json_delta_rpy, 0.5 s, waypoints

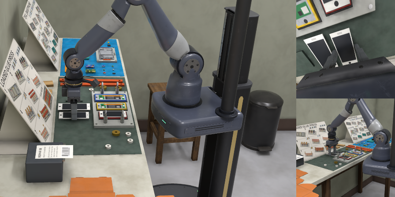R 503 -42 20, -1 0 -100, 24 97 0, 55. Base. Camera 894 1560 900, -36 -82 -44, -93 37 7

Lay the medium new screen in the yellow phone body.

{"arm": {"position": {"x": -1.2, "y": -0.1, "z": 15.3}, "grip": 0.39}}
